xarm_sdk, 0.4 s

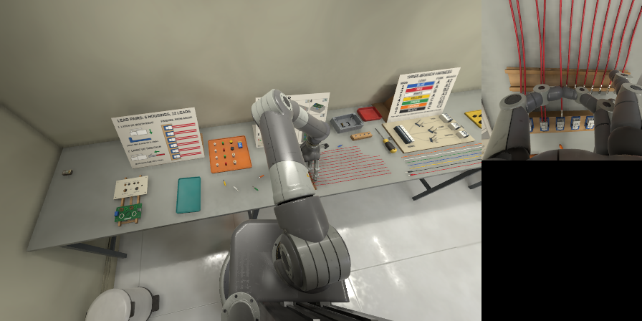R 571 -199 33, -8 -3 -100, -98 -19 8, 0, tips 0 -9 158, 30 94 176, 0 7 161, -30 105 172. Base. Camera 9 157 986, 53 0 -85, 1 -100 0
arm.set_servo_cartesian([571.0, -199.4, 32.8, 175.3, -1.0, -78.9])
arm.set_gripper_position(0)
arm.move_thumb(0.0, -9.5, 158.4)
arm.move_index(30.3, 94.4, 176.3)
arm.move_middle(0.0, 7.4, 161.4)
arm.move_ring(-30.3, 105.2, 172.1)
base.move(0.0, 0.0, 0.0)

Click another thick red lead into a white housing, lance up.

arm.set_servo_cartesian([572.6, -198.8, 32.7, 175.3, -1.0, -78.9])
arm.move_thumb(0.0, 7.2, 146.7)
arm.move_index(30.3, 94.0, 176.5)
arm.move_middle(0.0, -20.3, 140.7)
arm.move_ring(-30.3, 109.1, 169.4)
